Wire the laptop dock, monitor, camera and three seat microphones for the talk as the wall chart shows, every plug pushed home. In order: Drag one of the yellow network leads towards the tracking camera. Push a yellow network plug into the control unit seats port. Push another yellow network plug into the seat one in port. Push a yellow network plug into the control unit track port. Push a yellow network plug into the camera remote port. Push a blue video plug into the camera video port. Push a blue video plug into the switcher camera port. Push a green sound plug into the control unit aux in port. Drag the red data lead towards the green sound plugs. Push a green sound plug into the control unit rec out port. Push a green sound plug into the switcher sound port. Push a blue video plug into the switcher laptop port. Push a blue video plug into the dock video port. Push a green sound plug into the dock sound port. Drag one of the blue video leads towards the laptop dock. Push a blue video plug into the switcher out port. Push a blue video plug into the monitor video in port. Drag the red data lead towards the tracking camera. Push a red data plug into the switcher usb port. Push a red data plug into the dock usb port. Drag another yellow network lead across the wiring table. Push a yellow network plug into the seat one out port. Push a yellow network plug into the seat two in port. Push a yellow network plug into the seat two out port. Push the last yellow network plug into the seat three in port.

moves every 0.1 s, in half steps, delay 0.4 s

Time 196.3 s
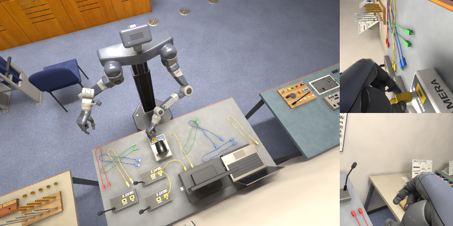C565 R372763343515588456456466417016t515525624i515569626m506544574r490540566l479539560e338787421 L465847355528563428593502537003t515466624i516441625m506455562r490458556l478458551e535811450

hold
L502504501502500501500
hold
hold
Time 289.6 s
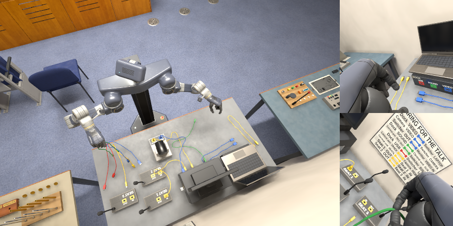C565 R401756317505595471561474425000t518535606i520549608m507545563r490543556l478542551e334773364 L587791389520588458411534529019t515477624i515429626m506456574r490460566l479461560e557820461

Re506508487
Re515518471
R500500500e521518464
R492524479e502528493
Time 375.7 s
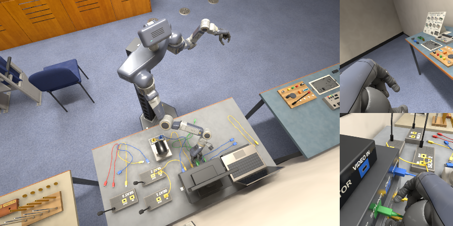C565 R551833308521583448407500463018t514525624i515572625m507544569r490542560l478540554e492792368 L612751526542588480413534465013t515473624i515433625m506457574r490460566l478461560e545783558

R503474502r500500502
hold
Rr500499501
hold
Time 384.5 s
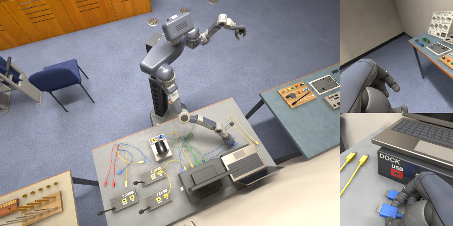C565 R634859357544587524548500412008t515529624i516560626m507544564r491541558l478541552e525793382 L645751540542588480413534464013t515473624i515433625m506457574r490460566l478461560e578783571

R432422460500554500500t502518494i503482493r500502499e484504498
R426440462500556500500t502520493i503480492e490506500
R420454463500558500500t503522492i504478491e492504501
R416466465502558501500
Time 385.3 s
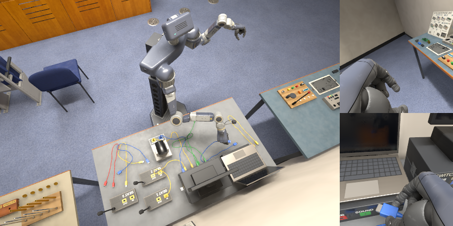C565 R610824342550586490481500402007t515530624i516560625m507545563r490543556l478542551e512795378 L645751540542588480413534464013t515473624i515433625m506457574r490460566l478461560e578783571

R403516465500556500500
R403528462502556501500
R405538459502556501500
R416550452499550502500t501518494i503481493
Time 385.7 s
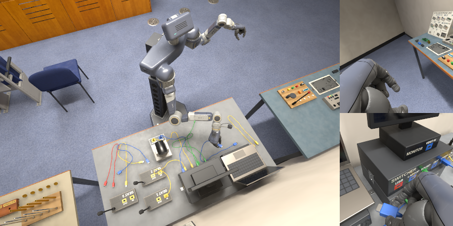C565 R591822334541586471442501419007t516530624i516560625m507545563r490543556l478542551e510798380 L645751540542588480413534464013t515473624i515433625m506457574r490460566l478461560e578783571

R434556448499542502500t501512497i502488496e502496497
R463548453500526500500t500510498i501490497
R488534463t501512497i502488496
R498516480t501515496i502486495
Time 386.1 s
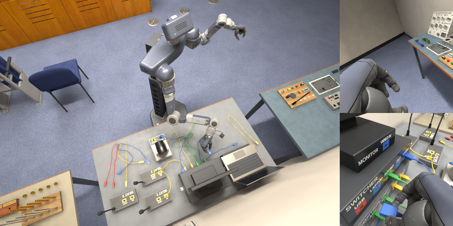C565 R570828324526587457414501449007t516530624i516560625m507545563r490543556l478542551e507800381 L645751540542588480413534464013t515473624i515433625m506457574r490460566l478461560e578783571

R498504496t501513496i502488496
Rt501511497i502490497
hold
hold
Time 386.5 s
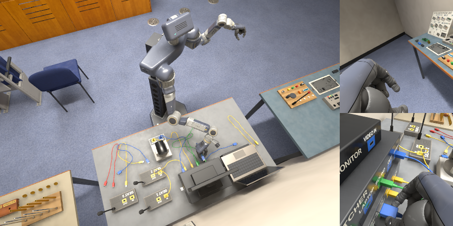C565 R563838315519587454407500463008t516529624i515560626m507545563r490543556l478542551e508799381 L645751539542588480413534464013t515473624i515433625m506457574r490460566l478461560e578783571

hold
R501500493502500501500
R503500487502502501500
R504498485
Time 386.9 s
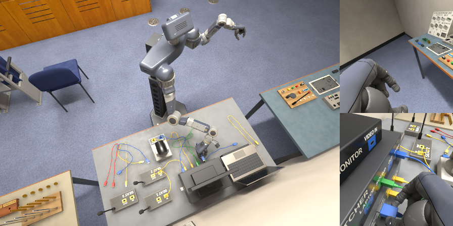C565 R563838315519586454407500463008t516529624i516560626m507545563r490543556l478542551e508799381 L645751540542588480413534464013t515473624i515433625m506457574r490460566l478461560e578783571

R503498490499502502500
R500500490
R500498490500500500500
R501498493
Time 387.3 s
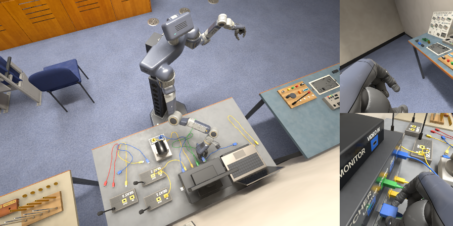C565 R564838313518587454407500464008t516529624i516560626m507545563r490543556l478542551e509798380 L645751540542588480413534464013t515473624i515433625m506457574r490460566l478461560e578783571

R502500494
Rt501512497i501489496
Rt502514496i502486495
Rt503516495i503484494
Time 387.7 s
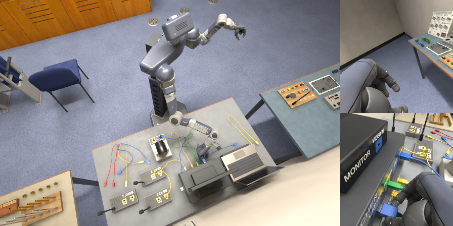C565 R564838311517587454407499464008t515530624i516561626m507545563r490543556l478542551e511796379 L645751540542588480413534464013t515473624i515433625m506457574r490460566l478461560e578783571

Rt503518495i503482494
R498498496t504523492i504477491
R502498494t505533485i506467483
R507496491t505534485i506465482
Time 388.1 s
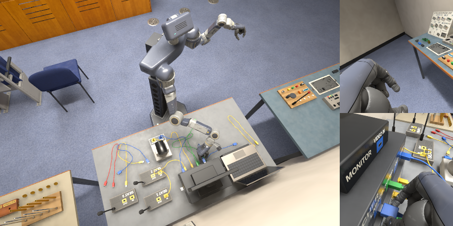C565 R565838311517587454407499464008t515530624i515561625m507545563r490543556l478542551e512796378 L645751540542588480413534464013t515473624i515433625m506457574r490460566l478461560e578783571

R511498489t506534485i506464481
R512498484i507464481
R514500483
R516500482
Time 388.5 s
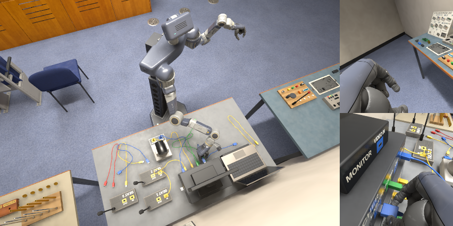C565 R565838310517587454407499464006t514532623i517561626m507545563r490543556l478542551e512796378 L645751540543588480413534464013t515473624i515433625m506457574r490460566l478461560e578783571

R518500481t507533485
R519500479
R520500478
R520500480
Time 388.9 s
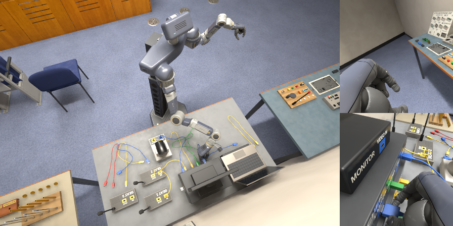C565 R566838309516588454406499465006t512533623i515561626m507545563r490543556l478542551e515794378 L644751540543588480413534464013t515473624i515433625m506457574r490460566l478461560e578783571

hold
Rt511529487i508460480
hold
hold
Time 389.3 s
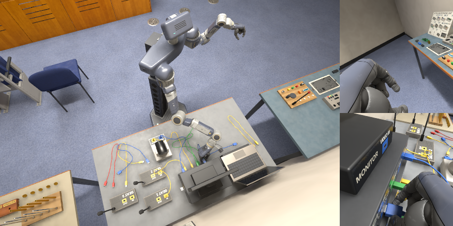C565 R567838308516588454406499466004t507536622i515564626m507545563r490543556l478542551e517793377 L644751540543588480413534464013t515473624i515433625m506457574r490460566l478461560e578783571

R519500482
R524500483
R522500484
R519500492
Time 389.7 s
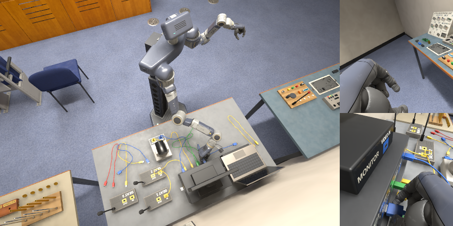C565 R567838308516588454406499466003t506537621i515565626m507545563r490543556l478542551e517792377 L644751540543588480413534464013t515473624i515433625m506457574r490460566l478461560e578783571

Rt508527487
Rt510527487
hold
hold
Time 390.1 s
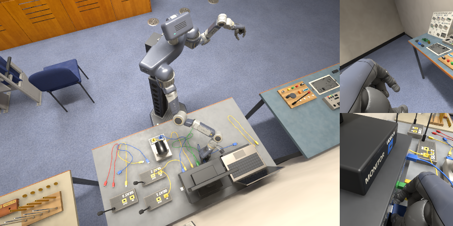C565 R568838306516587454406499466003t508538622i515566627m507545563r490543556l478542551e519791376 L645751539543588480413534464013t515473624i515433625m506457574r490460566l478461560e578783571

R511498496
R505500497
R504500495
R501500496
hold
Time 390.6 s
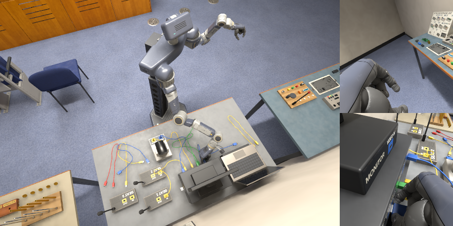C565 R568838306516587454406499466002t508538621i515567627m507545563r490543556l478542551e519791377 L644751540543588480413534464013t515473624i515433625m506457574r490460566l478461560e578783571

hold
hold
Rt505514495i504477493
Rt500501500i500500501
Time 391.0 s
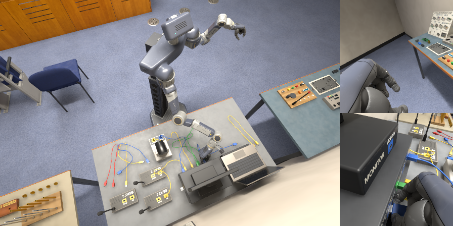C565 R568838306517587454406499465003t509538621i515566627m507545563r490543556l478542551e518792377 L645751540543588480413534464013t515473624i515433625m506457574r490460566l478461560e578783571

Rt500499500i499502500
Rt500497500i499502499
Rt501496500i500502499
Rt503492501i501503499m500500502r500499502l500499501
Rt504492502i501501499m500499506r500500504l501498505
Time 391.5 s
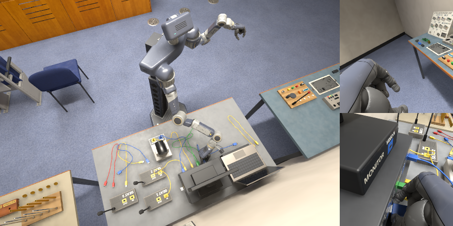C565 R568838306517587454407499464004t508537622i515568628m507545563r490543556l478542551e517792377 L645751540543588480413534464013t515473624i515433625m506457574r490460566l478461560e578783571

Rt504494502i501499499r500499504l500499503
Rt503496501i501498499m499500506r500497504l501499506
Rt503498501i502497499m499500502r500497504l500499504
Ri501497500m500500502r500499504
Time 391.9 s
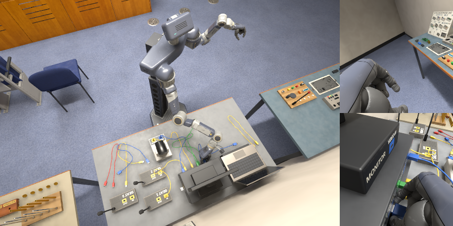C565 R569838306517587454407499464012t510531622i514571626m507545564r490543557l478541552e518792377 L645751540542588480413534464013t515473624i515433625m506457574r490460566l478461560e578783571

Rt502504500i501495500m500500504r500500504l500499502
Rt503511498i502488498m500500502r500501500l501500499
Rt504518495i503481495m500500497r500500497l501501497
Rt503513497i502486497m500500497r500500497
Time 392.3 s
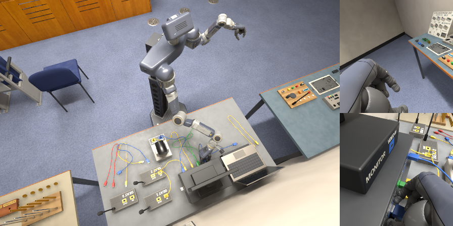C565 R569838306517587454407499464016t513526624i515570625m506544570r490540563l478540558e518792377 L645751540542588480413534464013t515473624i515433625m506457574r490460566l478461560e578783571

Rt501506499i501491498m500500497r500500497
Rt501497501i500501500m500500497r500500497l500501498
R501498498t501495501i500502500r500501498
R495500506492500497500m500500501r500501501l500499500
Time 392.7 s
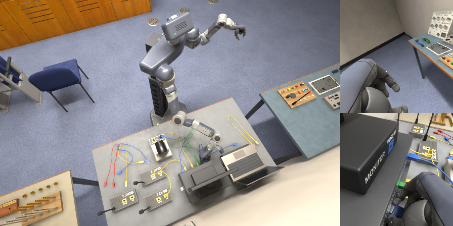C565 R568838306517587454407499464006t514534623i515565625m506544570r490540562l479540557e517792377 L645751540543588480413534464013t515473624i515433625m506457574r490460566l478461560e578783571

R489502517487500495500m500500503r500500503l501499502
R486504522484500495500m500500504l501499503
R486502522485500493500t500496500i500501500r500500502l500500502
R490502515491500495500m500500502r500500502l500500502
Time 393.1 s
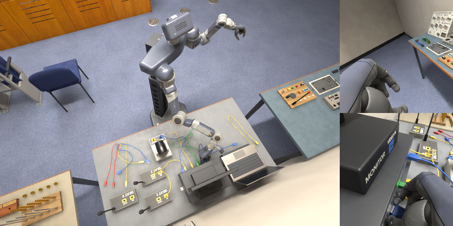C565 R568838306517587453407499464009t514531623i515567625m507544567r490541560l478541554e517792377 L645751540542588480413534464013t515473624i515433625m506457574r490460566l478461560e578783571

Rm500500502r500500502l500500502
Rm500500502r500500502
Rm500500502r500500502
Rt500502500i500498500m500500502l500499501
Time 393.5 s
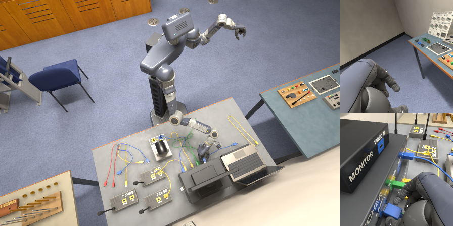C565 R566839310521580444407500464014t515527624i515568625m507544571r490541563l479540557e512798380 L645751540542588480413534464013t515473624i515433625m506457574r490460566l478461560e578783571

Rt500504500i500497500
Ri500497500
Rt500503500i500496500
Rt500503500
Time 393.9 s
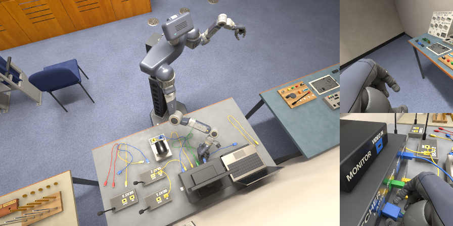C565 R566839310521580444407499464016t515525624i515569625m507543573r490541565l479540559e511798381 L645751540542588480413534464013t515473624i515433625m506457574r490460566l478461560e578783571

Ri500496500
Rt500498500i500496500
Rt500504499i500496499
Rt502518494i503484494m500500498r500500498l501501498
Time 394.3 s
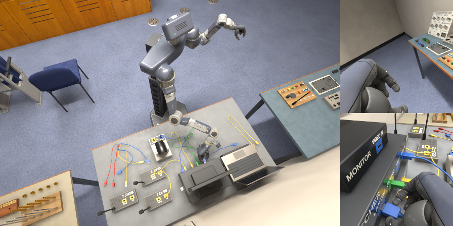C565 R566839310521580444407499464010t515529624i515565625m507543574r490541566l478539560e511798381 L645751540542588480413534464013t515473624i515433625m506457574r490460566l478461560e578783571

Rt503532487i505473487m500500497r500500497
Rt504534485i506469485m500500497l501500497
Ri505469484m500500497r500500497l501500497
Ri505468484m500500497r500500497
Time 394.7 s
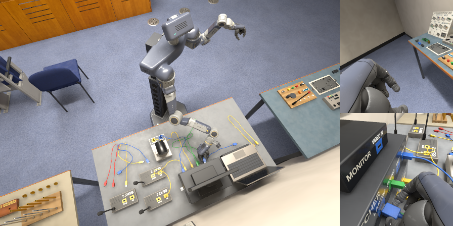C565 R566839310521580444407499464009t515529624i515562625m507543574r490541566l478539560e511798381 L645751540542588480413534464013t515473624i515433625m506457574r490460566l478461560e578783571

Rm500500497l500500498
Rm500500497r500500497l500500498
hold
R498498499m500500497r500501497l500501498
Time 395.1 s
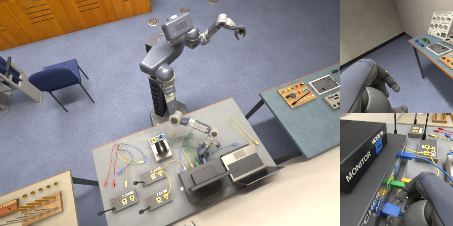C565 R566839310521580444407499464005t515532623i516562625m507543570r490541562l479539556e511798381 L645751540542588480413534464013t515473624i515433625m506457574r490460566l478461560e578783571

hold
R502498497m500500497r499501498l500501498
R508500496
R511500493
R513500490t505532486i506468484m500501499r500501499l500501499
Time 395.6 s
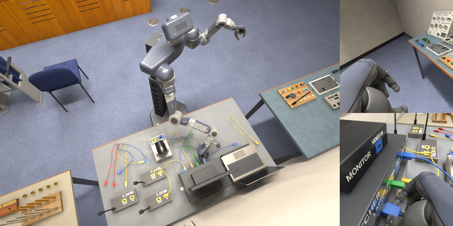C565 R566839310521580444407499464005t515532623i516562625m507544566r491541558l479540553e511798381 L645751540542588480413534464013t515473624i515433625m506457574r490460566l478461560e578783571

R515500487e511486489
R518500484
R518500481
R518500481
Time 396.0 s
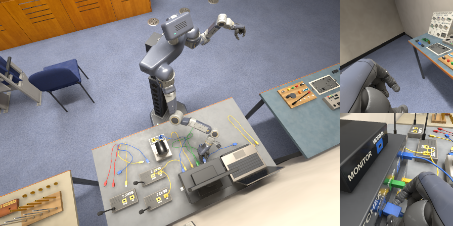C565 R567839310520580444406499465005t514533623i515562625m507544563r490541557l479541552e512798380 L644751540543588480413534464013t515473624i515433625m506457574r490460566l478461560e578783571

R519500479
R520500478
hold
hold
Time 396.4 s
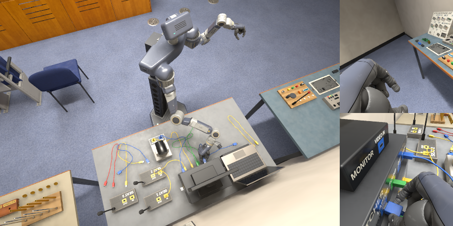C565 R568839309519581444406499466004t513535623i515565625m507545563r490542556l478542551e514796379 L644751540543588480413534464013t515473624i515433625m506457574r490460566l478461560e578783571

hold
R516498480
R516496477
R514494475
R513494477
hold
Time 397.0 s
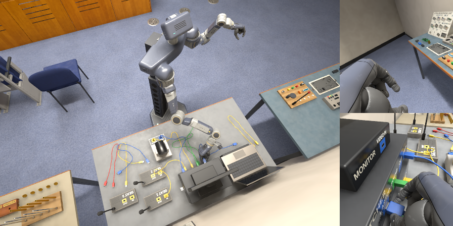C565 R568839309519581444406499466004t510537622i515567625m507545563r490542556l478542551e515795379 L644751540543588480413534464013t515473624i515433625m506457574r490460566l478461560e578783571

hold
hold
hold
R507498491
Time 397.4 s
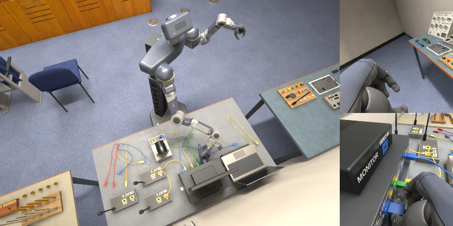C565 R568838307519581445406499466003t508538622i515567626m507545563r490542556l478542551e515795378 L644751540543588480413534464013t515473624i515433625m506457574r490460566l478461560e578783571

R504498495
R500498500
R499498502t509527487r500501499
R499498502
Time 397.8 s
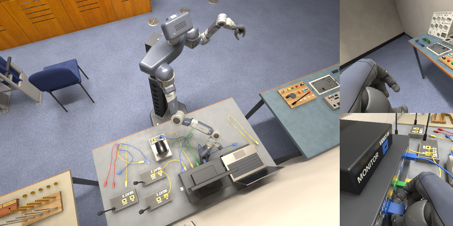C565 R568838307519581445406499466003t508538622i515567626m507545563r490542556l478542551e515795378 L644751540543588480413534464013t515473624i515433625m506457574r490460566l478461560e578783571

hold
hold
Rt504514495i503481494
R501498498t500501500i499500500
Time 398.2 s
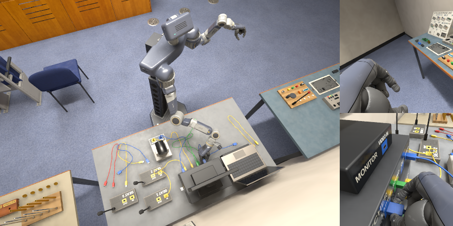C565 R568838307520580444406499465003t510537622i515566626m507545563r490542556l478542551e513796379 L645751539542588480413534464013t515473624i515433625m506457574r490460566l478461560e578783571

Rt500499500i500502500
Rt500497500i500502500
R498496503t501496500i501502500
R494490508t502490501i501504500m500499503r500499502l500499501
R489484517t503491501i500504499m500499506r500496503l501497503
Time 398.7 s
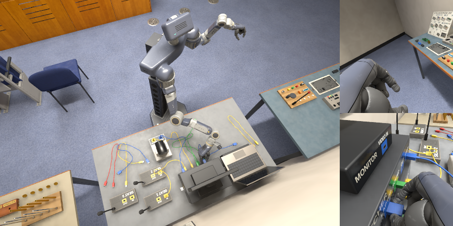C565 R568838307521580444407499464005t509536622i515568626m507545563r490543556l478542551e513796379 L645751540543588480413534464013t515473624i515433625m506457574r490460566l478461560e578783571

R487478526t503492501i499502499m499500507r500498506l501498505
R485466532t503496501i499498500m499500506r500499504
R484456533m500500505r500500503
R484450533t502499501m500500502r500501504l500501503
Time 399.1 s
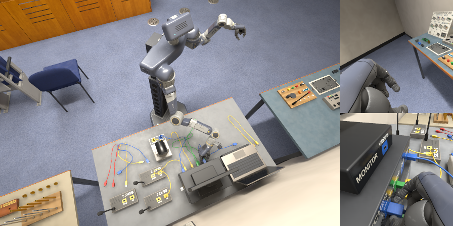C565 R568837308521580444407499464014t511529623i516572626m507544564r490542557l478541551e512797379 L645751539542588480413534464013t515473624i515433625m506457574r490460566l478461560e578783571

R484450536m500500502e486502499
R484454533m500500502
R487462526r500500502l500500501
R492478514
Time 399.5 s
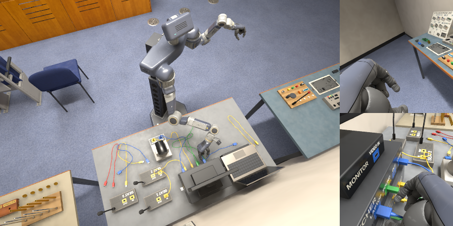C565 R565830314521580444407500464019t514524624i515572626m506543571r490540561l479539556e509799380 L645751540542588480413534464013t515473624i515433625m506457574r490460566l478461560e578783571

Rr500499501l500499501
hold
hold
hold
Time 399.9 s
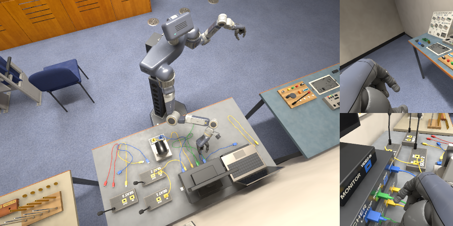C565 R563820322521580444407500464019t515523624i515571626m506543574r490541565l478540558e506800381 L645751540542588480413534464013t515473624i515433625m506457574r490460566l478461560e578783571

Rt500496501i500505501
Rt500485502i500516502
Rt500474501i500527500
Rt500470498i500528497
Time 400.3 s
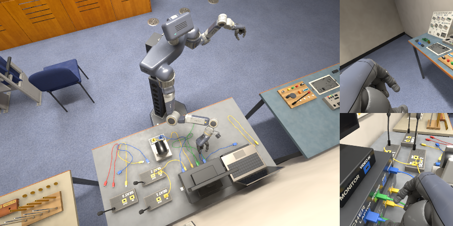C565 R562820322521580444407499464019t515523624i515571626m507543574r490540566l478539559e506800381 L645751540542588480413534464013t515473624i515433625m506457574r490460566l478461560e578783571

Rt500478496
hold
hold
Rt500499500
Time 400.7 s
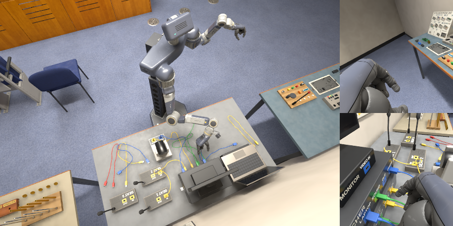C565 R562820322521580444407499464056t515499626i515597626m506543574r490540566l478539559e506800381 L645751540542588480413534464013t515473624i515433625m506457574r490460566l478461560e578783571

hold
Rt500507502i500498501
R496488505498494499500t500513502i500489501
R495474509498486496500t500511501i500488501
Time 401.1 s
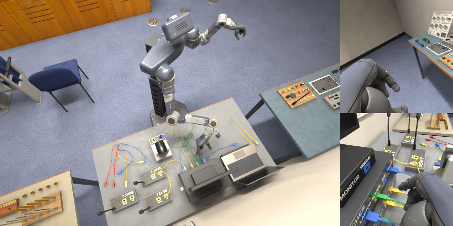C565 R562820322521580444407499464071t515488623i515603624m506543574r490540566l478539559e506800381 L645751540542588480413534464013t515473624i515433625m506457574r490460566l478461560e578783571

R495474513499476494500t500510498i500488496
R495480516499468494500t500509493i500490489
R499486517498464493500t500511487i501488482e450520519
R504492518496460492500t501511484i501490486e447520525
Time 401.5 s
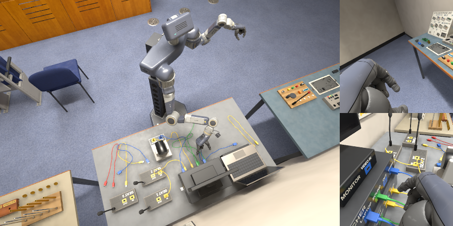C565 R562818322523580444408500461058t515497625i515596626m506543574r490540566l478539559e505800381 L645751540542588480413534464013t515473624i515433625m506457574r490460566l478461560e578783571

R510498520498454493500t501511488i501490493e448520531
R514500521500450497500t501513494i501490499e454518530
R521502522500448503500t501510498i502489500e462512523
R527508521501446506500t501510499i501495500e467504513
